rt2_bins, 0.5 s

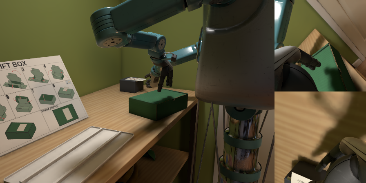R 657 -296 881, 93 -35 -11, -13 -3 -99, 12, tips 15 28 125, 16 65 125, 6 44 74. L 348 -20 937, 6 -1 -100, -19 98 -2, 96, tips 15 12 123, 21 -102 125, 4 -106 125. Base. Camera -241 882 1181, 62 -75 -24, -77 -64 0

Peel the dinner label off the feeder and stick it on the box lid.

0 154 118 125 128 128 128 224 128 128 128 128 128 128 128 128 128 128 128 128 128 128 128 0 128 128 128 128 128 128 128 128 128 128 128 128
